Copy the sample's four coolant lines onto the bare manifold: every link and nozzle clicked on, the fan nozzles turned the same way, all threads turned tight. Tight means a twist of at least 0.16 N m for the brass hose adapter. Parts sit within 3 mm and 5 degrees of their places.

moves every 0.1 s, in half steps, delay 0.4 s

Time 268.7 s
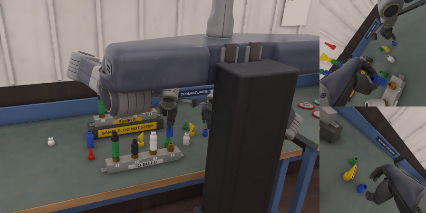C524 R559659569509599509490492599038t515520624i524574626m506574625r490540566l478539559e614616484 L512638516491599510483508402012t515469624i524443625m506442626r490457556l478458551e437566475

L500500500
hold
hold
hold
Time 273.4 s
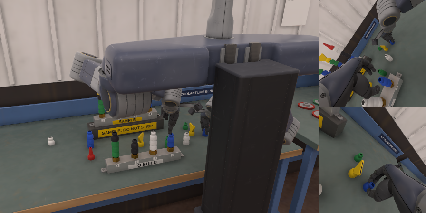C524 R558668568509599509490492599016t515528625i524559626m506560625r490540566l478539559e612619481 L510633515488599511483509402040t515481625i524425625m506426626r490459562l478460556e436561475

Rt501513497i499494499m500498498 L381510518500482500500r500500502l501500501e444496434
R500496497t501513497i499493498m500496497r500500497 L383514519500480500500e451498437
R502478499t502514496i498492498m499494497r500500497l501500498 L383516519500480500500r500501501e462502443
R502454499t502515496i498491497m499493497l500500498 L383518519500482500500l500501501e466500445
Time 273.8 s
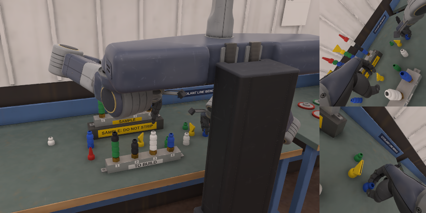C524 R558668568509599509490492599014t515529624i524558625m506558626r490540565l479539559e612619481 L486629520488599509496508400038t515479624i524427625m506427625r490459564l478460558e421556462

R498428497t503515496r500500497l500500498 L383520519502482499500e473500451
R493408490500498500500r500500497l500500498e515470528 L383520519502480499500e480506461
R474400474500492500500t504516495l500501498e513470532 L385522517500480500500e484510467
R454400456500486500500t504518495i498491497r500501497l500501498e504472534 L385522517500482500500e488510476
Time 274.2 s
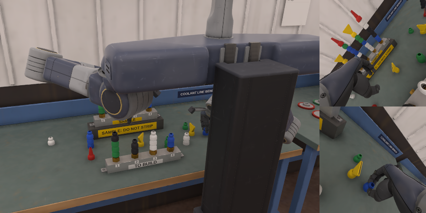C524 R558663568509599509490492599013t514530624i524557626m506558625r490540561l479539555e613618482 L460633524487599507511508401037t515479624i524427625m506427625r490460566l479461559e412555448

R435418438500482500500t504520494i498490496m500493496l500501498e491480533 L383522519501482502500e492512481
R423438425500478500500t503521493i498489496m500492496e482488530 L383522519503480500500e495514489
R414452416498474501500t503520493r499501499l500501499e473492531 L385524517502480499500e498516497
R411462416498474501500e464492535 L388524518500482500500e501520504
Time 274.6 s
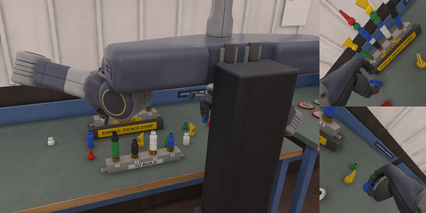C524 R552642563509599510485491598012t514530624i524557626m506558625r490540558l479540553e616612488 L435638529487599505525508404037t515479624i524427625m506427625r490460566l478461560e408557440

R410470414500474500500r499501499e454492539 L388524518500482500500e504524512
R410474414500474500500e446492541 L388526518500482500500e507528520
R410476414500472500500e436492541 L388528518503482500500e511534526
R409478412498472501500e427490539 L392530517503482500500
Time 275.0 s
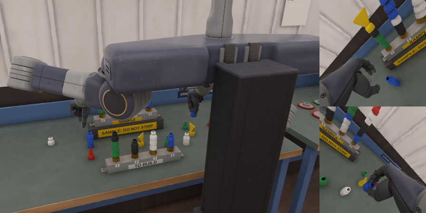C524 R533631546506599512467491594012t514531624i524557626m506558625r490541557l478541551e610610495 L409643534487599503539508408037t515479624i524427625m506427625r490460566l478461560e407560439

R409482412498474501500e419490538 L408532516501484502500
R413486415500474500500t504519494i497488495r500501500e414490531 L429532514501486502500
R421498423500476500500e422494518 L460530506
R435510436498480501500e440498508 L487524499
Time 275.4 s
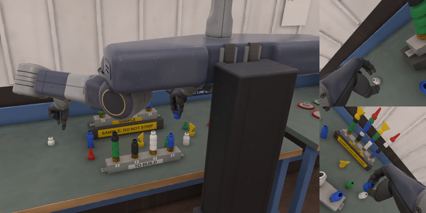C524 R513626527504599513448491585012t514531624i524557626m506558625r490542556l478541551e597608504 L384650538487599502551508415037t515479624i524427625m506427625r490460566l478461560e409567444

R464520459498488501500 L499514498
R490524485 L504508499
R502520496 L504502499500498500500
R504514499
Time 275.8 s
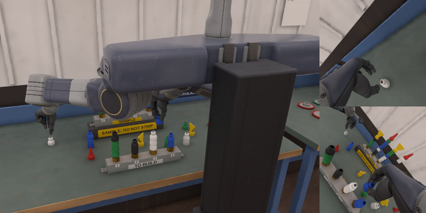C524 R494625511502599513434492575012t514530624i524557626m506558625r490543556l478541551e580606509 L373657540487599501556509418037t515479624i524427625m506427625r490460566l478461560e413575448

R503506500
hold
R502500499 L503498498
hold
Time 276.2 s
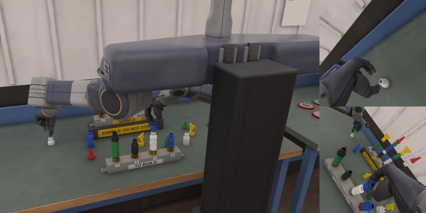C524 R493630509502599513433492573012t514530624i524557626m506558625r490543556l478541551e579608508 L373659541487599501557509418037t515479624i524427625m506427625r490460566l478461560e413576449

hold
hold
hold
hold
R503498498t505520494i497487495 L506498498
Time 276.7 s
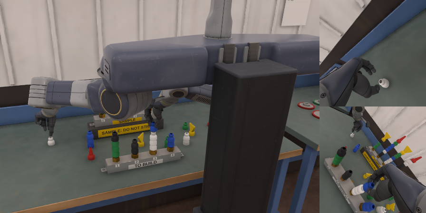C524 R493630509502599513433492573012t514530624i524557626m506558625r490543556l478541551e580609507 L373659541487599501557509418037t515479624i524427625m506427625r490460566l478461560e413576449

L508496497
R504500499
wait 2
R502502499501498502500
R500506500501498504500
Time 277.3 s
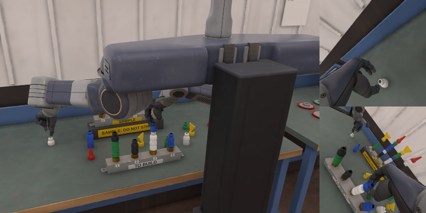C524 R493630509502599513433492573012t515530624i524557626m506558625r490543556l478541551e580609507 L373659541487599501557509418037t515479624i524427625m506427625r490460566l478461560e413576449

R500510500
R502514499
R502514499
R503514498
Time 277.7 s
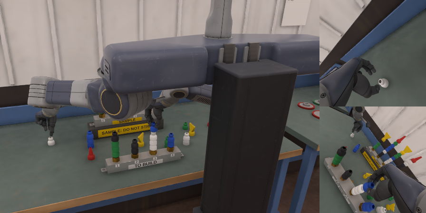C524 R493631509500599513432491573012t515530625i524557626m506558625r490543556l478541551e581609507 L373659541487599501557509418037t515479624i524427625m506427625r490460566l478461560e413576449

R503516498m500493497
R506516498
R508522497
R508530497 L503500500
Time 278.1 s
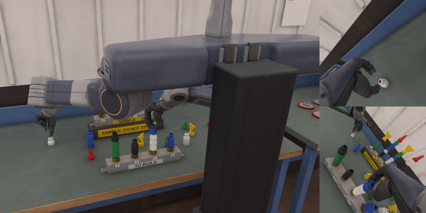C524 R492634509500599513432490573012t515530625i524557626m506558625r490543556l478541551e582611505 L373658541487599501557509418037t515479624i524427625m506427625r490460566l478461560e413576449

R508536497t502520493i497489496m499492496
R508542497
R509542499e510506493
R509538499
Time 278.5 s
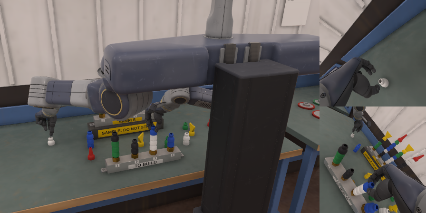C524 R493635509498599514432488573012t515530624i524557626m507558625r490543556l478541551e584612504 L373658540487599501557509418037t515479624i524427625m506427625r490460566l478461560e414576449

R507530500
R504518499
R503510500
R503504500
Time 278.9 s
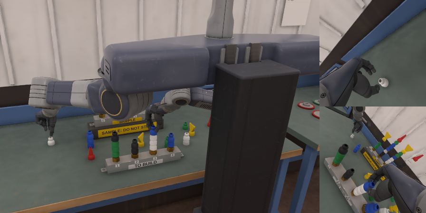C524 R493635509497599515432487573012t514532623i524559626m506560624r490543556l478541551e585612504 L373658540487599501557509418037t515479624i524427625m506427625r490460566l478461560e414576450

R503504498
hold
hold
R504504499t501510497i499494498m500495498 L505512497t500496500i500504500m500505500
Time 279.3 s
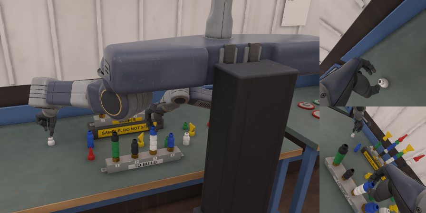C524 R493635509499599513432490573012t514531624i524558626m506559625r490543556l478541551e583611505 L373659541487599501557509418037t515479624i524427625m506427625r490460566l478461560e414576450

Rt500499500i500499500m500499500 L505528497500502500500
Rt500498500i500502500m500502500 L506538498t500496500i500504500m500505500
Rt500497500i500503500m500503500 L503536498t500496500i500504500m500505500
Rt500497500i500504500m500505500 L506526498i500504500m500505500
R504498499t500492500i500511499m500509500r500499502l500499501 L503514498t500497500i500504500m500505500
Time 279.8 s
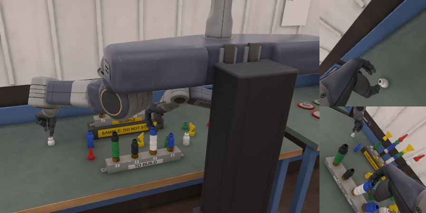C524 R493635509499599513432490573012t514531624i524558626m506559625r490543556l478541551e583611505 L373661540487599501557508418034t515478624i524429625m506429625r490460566l478461560e414578450

R503476498t501488500i500515499m500511500r500499504l500499504 Lt500496500i500505500m500505500
R506452501500502500500t501492500i499512499m500509500l500499503 Li500505500m500505500
R521448522500504500500t501498500i499505500r500499507l501499505e504474519 Lt500496500i500505500m500505500
R541456547500508500500i500499500r500499505 Lt500499500i500505500m500505500
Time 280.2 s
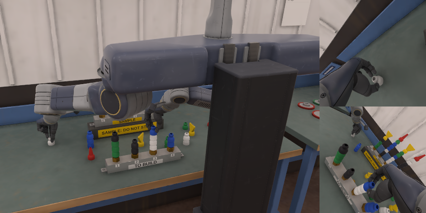C524 R493635509500599513432490573020t514527624i524562626m506563625r490543556l478541551e583611505 L374668540487599501556508418024t515473624i524434625m506435625r490460566l478461560e417583451

R562476571500512500500r500499505l500500503 Lt499501500i500505500m500500499
R578496587500516500500r500500502l500500502 L506498498i500505500
R584506595500516500500e580500475 Lt500495499i499501500m500503499
R582510596500516500500r500500501e573494475 Lt502486497i499503498m500507498r500500498l501499498
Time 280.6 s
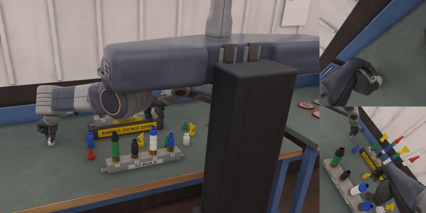C524 R496626513500599513434490574040t515519624i523575625m506573625r490541562l478540556e584607508 L373668540487599501556508418016t516471624i524439625m506440626r490460566l478461560e417583451

R581512594502516499500l501500501e560496475 Lt502485496r500500497
R581512594502516499500e550498474 L503496498t502485496i499505498m500507497l501499497
R581512594500518500500e541494481 L503476498i499506498m499508497r500500497l501500497
R581514594500518500500l500499501e531492485 L507454495r500500497
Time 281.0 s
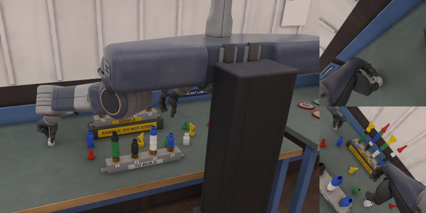C524 R512625532502599512443491582038t515520624i524573625m506573625r490540566l478540558e601607503 L374668540487599501556508418015t515472625i524442626m506441625r490460566l478461560e417583451

R580514593502516499500e525490490 L531440488500504500500r500500497l500500498
R580512593502516499500e519488496 L562436476500510500500r500500497l500500498
R580514593500516500500e511488502 L587438463500514500500t501485496i498507498l500500498e467428453
R580514593500516500500e507486507 L605444458500514500500t501483495m500509496r500499497l500499498e475436454
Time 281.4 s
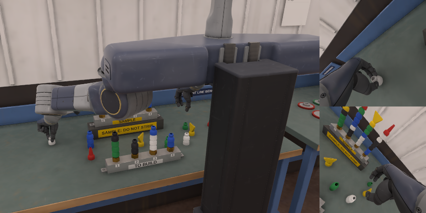C524 R530628554504599512454491588038t515520624i524573625m506573625r490540566l479540559e611606498 L374665540487599501556508418013t516469624i524442625m506441625r490460563l479460556e414579450

R580516593502516499500e502482513 L613448455500516500500t501481494i498508497m500510495l500499498e483450458
R578518594502516499500e495480518 L615450455499516498500i498509497m500511495e488458462
R577516595502516499500e490478524 L615450458499516498500r500499498l500499498e492464471
R577518592502516499500e484476529 L615452458499518498500t501481493e495468479
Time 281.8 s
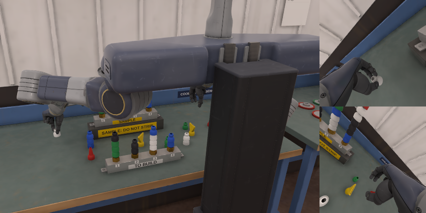C524 R548632575506599511465492593038t515520624i524573625m506573625r490540566l478539560e615603498 L388652535487599503550509414013t516469624i524442625m506442626r490460559l479460554e407564439

R577520592503516500500e475472534 L615454455499518498500e500468486
R573522590503516500500 L615454455500518500500r499498499e503470498
R564524580502514499500 L617456457500518500500e504476502
R551528562502512499500 L617458457499516498500e508478514
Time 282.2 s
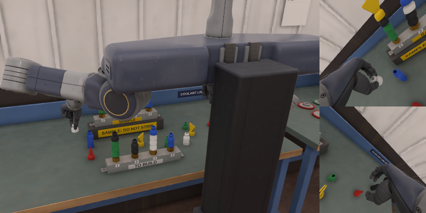C524 R566636596508599510477492597038t515520624i524573625m506573625r490540566l478539560e613598503 L413641525487599504539509408012t516469624i523442625m506442625r490459557l478459551e405556431

R528528536502508499500 L617460457499516498500e510480525
R509524513 L618462456499518498500e513484535
R501518502 L619472453497518500500e519494551
R499510498 L614488454498518501500e523506564
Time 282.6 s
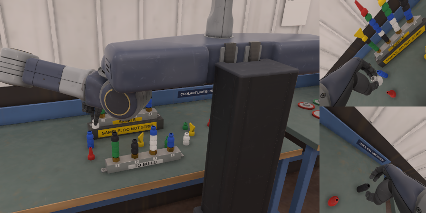C524 R582641615509599509488492599038t515520624i524573625m506573625r490540566l478539560e606592510 L438631516487599506527509404012t516469624i523442625m506442625r490457556l478459551e405550431

R496504498 L588522465500514500500e522530563
L557552480499508498500e518548553
R498500497 L526554489t500484495i499507497m500510495
L507540495t499487497i500505498m500509496
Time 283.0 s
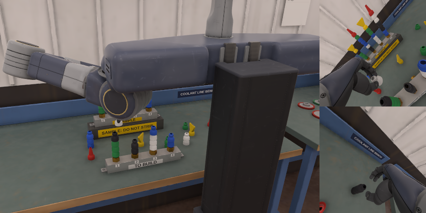C524 R586646618509599509491492599038t515520624i524573625m506573625r490540566l478539560e603592512 L464624506488599507514509401012t516469624i523442625m506442625r490457556l478459551e409549441

L499524496
L499512496
L499504498t500486496
L499502498
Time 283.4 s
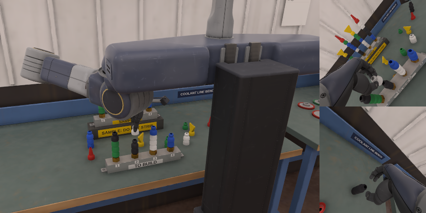C524 R585647619509599509490492599038t515520624i524573625m506573625r490540566l478539560e603592512 L475633502489599507509508401012t516469624i523442625m506442625r490457556l478459551e412558449

hold
hold
hold
hold
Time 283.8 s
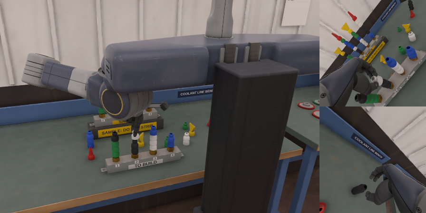C524 R585647619509599509490491599038t515520624i524573625m506573625r490540566l478539560e603592512 L475636502489599507509508401013t515470625i524443625m506442625r490457556l478459551e412560449

hold
L499500498
R497496495 L496500498
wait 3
L500504497503500508500t501486496
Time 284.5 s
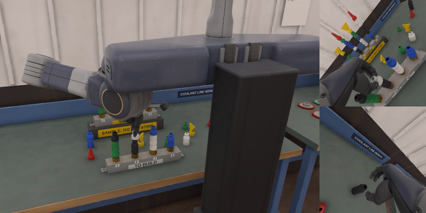C524 R585647619509599509490491599038t515520624i524573625m506573625r490540566l478539560e603592512 L475636502489599507509508401013t515470625i524442625m506442625r490457556l478459551e412560449

L500508497503500515500
L502512496
L500514497
L499514498e505504507
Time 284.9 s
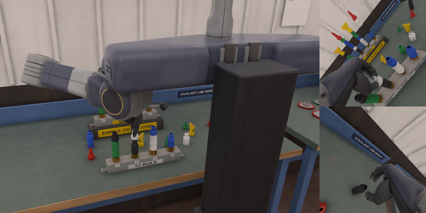C524 R585647618509599509490491599038t515520624i524573625m506573625r490540566l478539560e603592512 L474636502488599507509508401013t515470625i524442625m506442625r490457556l478459551e412560450

L499514496
L498514497
L498516497
L495524493500500500500t502484495m499511494
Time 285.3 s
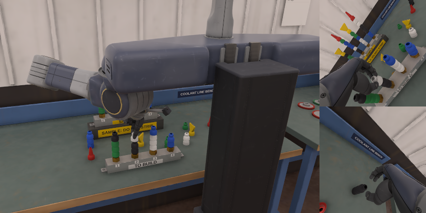C524 R585647618509599509490492599038t515520624i524573625m506573625r490540566l478539560e603592512 L474639502483598508508510401013t515470625i524443625m506442625r490457556l478459551e414562453

L495530493t503482494i498505498
L493536493t502480493i498508497m499511495
L493540493m500511496
L491540494
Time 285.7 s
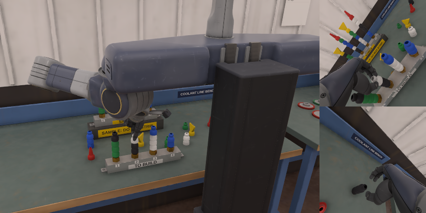C524 R585646618509599510490491599038t515520624i524573625m506573625r490540566l478539560e603592512 L474641502482598509508511401012t515469624i524443625m506442625r490457556l478459551e414564453

L491538494t503482495
L492528496
L495518496494500499500
L496510498e502498503
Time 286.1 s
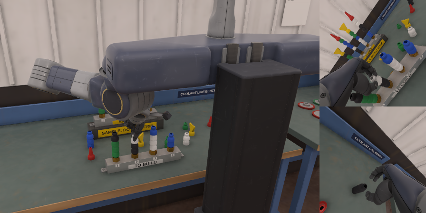C524 R585646618509599510490491599038t515520624i524573625m506573625r490540566l478539560e602592512 L475641501482598511507513401012t514468623i524442625m506440625r490457556l478459551e414565453

L496504498e502492503
hold
hold
L498504497
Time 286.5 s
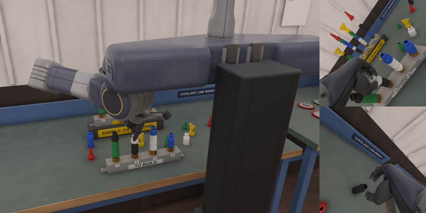C524 R585647618509599509490491599038t515520624i524573625m506573625r490540566l478539560e602592512 L475641501482598510507511401012t514468623i524442625m506440625r490457556l478459551e414564453

hold
Lt502486496i498506498m499509496
Lt500495499i499502499m500503499
L496504498500498500500t500501500i500499500m500499500
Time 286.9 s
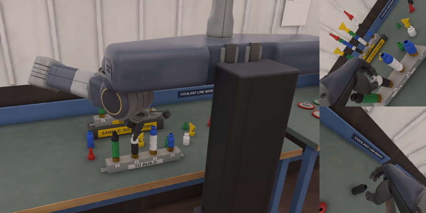C524 R585646618509599509490491599038t515520624i524573625m506573625r490540566l478539560e603592512 L475641501482598509507510401012t515468624i524442625m507441626r490457556l478459551e414563453

Lt500502500i500498500m500498500
L496504498500500500500t500503500i500497500m500497500
Lt500504500i500496500m500496500
L498500497t501509500i500489500m500490499r500502504l500500503
L499478498t501509500i500489500m500492499r500501504l500501503
L501454502500498500500t501505500i500493500r500502507l501502506
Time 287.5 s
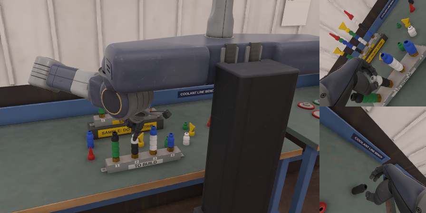C524 R585647618509599509490491599038t515520624i524573625m506573625r490540566l478539560e603592512 L475641501482598509508510401016t514470624i524440625m506439626r490457556l478459551e414563453

L501452519500484497500t500499500r500500504l500501503e508478511
L504466541500466493500i500501500r500500504e525496536
L507488566500446490500r500500502l500500502e543524558
L507508583502434489500r500500502e560546571
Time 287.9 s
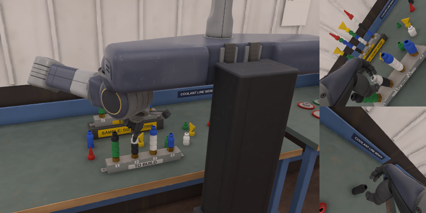C524 R585647618509599509490492599038t515520624i524573625m506573625r490540566l478539560e603592512 L474638502482598509508510401034t515479624i524429625m506430625r490458559l478459553e414560453

L508522587502430489500r500500502e568552569
L507526586505428489500l501500502e578548565
L506530584508428490500r500501501e582546557
L505536580509434491500r500501501e582544547
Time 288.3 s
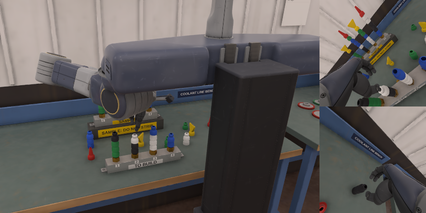C524 R585646618509599510490491599038t515520624i524573625m506573625r490540566l478539560e603592512 L475633513486599504539509408032t515477624i524430625m506429625r490459564l478460557e423564464

L502550562508448494500e577544536
L500560542507464495500e561536523
L498550521503482498500l500501500e537528511
L496532505503494500500
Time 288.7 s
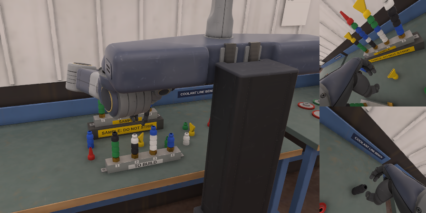C524 R585647619509599509491491599038t515520624i524573625m506573625r490540566l478539560e603592512 L478639533493600501581506442032t515477624i524430625m506429625r490459566l479460559e440575476

L499518498
L498508497
L498504497
hold
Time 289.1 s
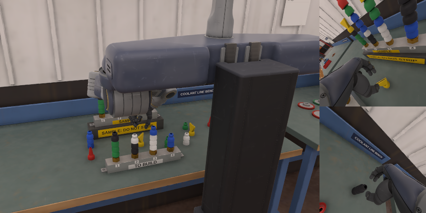C524 R585647619509599509490492599038t515520624i524573625m506573625r490540566l478539560e603592512 L478651541495600502593505463032t515477624i524430625m506429625r490460566l479461559e449581479

hold
hold
L498518497t500496500i500503500m500504500
L497536495499500498500
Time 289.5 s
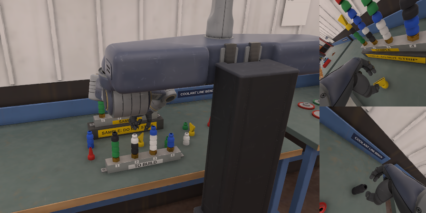C524 R585647618509599509490491599038t515520624i524573625m506573625r490540566l478539560e603592512 L478653541495600503593506463032t515477624i524430625m506429625r490460566l478461559e449582479

L499546496i500504500m500504500
L498546497t500497500i500503500m500504500
L498534497t500497500i500504500m500504500
L498518497m500504500
